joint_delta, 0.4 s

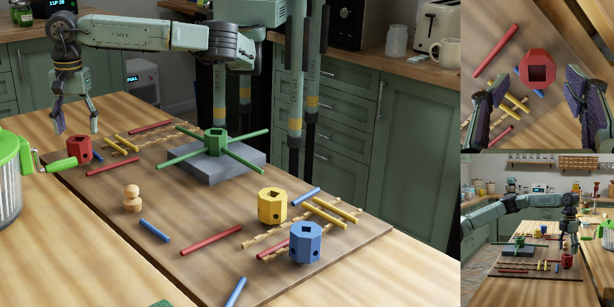R joints -17 111 88 77 70 96 -78, 756 -235 114, 0 0 -100, 29 -96 0, 74. Torso joints 602. Base. Camera 1746 595 621, -83 -35 -43, -39 92 -1

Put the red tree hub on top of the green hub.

R497496502506504491496500 B500500500
